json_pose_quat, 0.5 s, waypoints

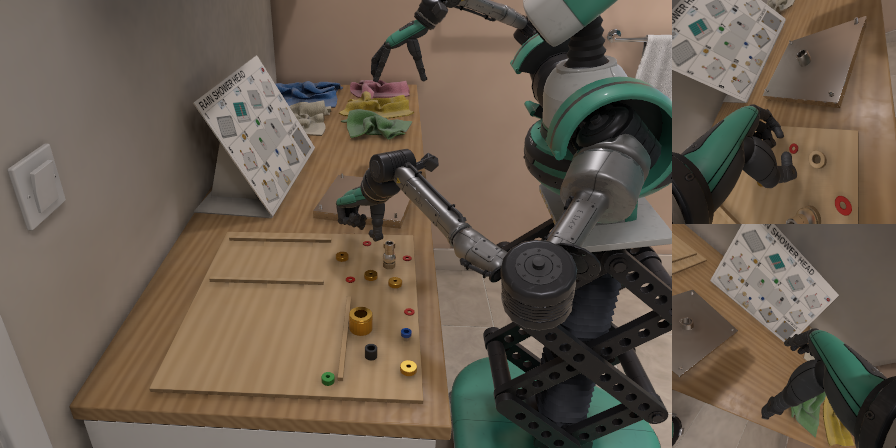R 400 -328 239, 0 0 -100, 100 0 0, 96, tips 15 -12 123, 21 106 124, 4 106 125, -13 107 122, -28 104 102. L 460 101 31, 0 -1 -100, -62 79 -1, 13, tips 17 -26 106, 18 -66 107, 6 -43 74, -10 -40 65, -21 -39 59. Base. Camera 398 1110 625, 10 -87 -49, -99 -10 -3
{"right": {"position": [0.400, -0.328, 0.239], "rotation": [0.002, -0.707, -0.707, 0.000], "gripper": 0.096, "thumb": [0.015, -0.012, 0.123], "index": [0.021, 0.106, 0.124], "middle": [0.004, 0.106, 0.125], "ring": [-0.013, 0.107, 0.122], "little": [-0.028, 0.104, 0.102]}, "left": {"position": [0.460, 0.101, 0.031], "rotation": [0.001, 0.326, -0.946, 0.003], "gripper": 0.013, "thumb": [0.017, -0.026, 0.106], "index": [0.018, -0.066, 0.107], "middle": [0.006, -0.043, 0.074], "ring": [-0.010, -0.040, 0.065], "little": [-0.021, -0.039, 0.059]}, "base": [0.000, 0.000, 0.000]}

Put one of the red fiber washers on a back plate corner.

{"left": {"position": [0.458, 0.101, 0.017], "rotation": [0.001, 0.321, -0.947, 0.003], "gripper": 0.014, "thumb": [0.017, -0.026, 0.107], "index": [0.017, -0.067, 0.108], "middle": [0.006, -0.044, 0.075], "ring": [-0.010, -0.040, 0.067], "little": [-0.021, -0.038, 0.060]}}
